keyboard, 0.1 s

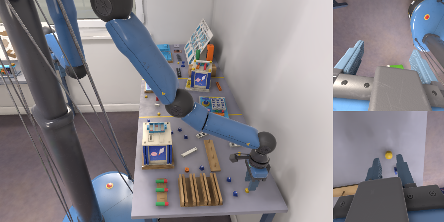R 332 799 586, 0 100 0, 2 0 -100, 32. L -620 653 1252, 0 100 0, 65 0 -76, 94. Base. Camera 846, 0 60 80, 100 0 0

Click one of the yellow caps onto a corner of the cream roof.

R> f11
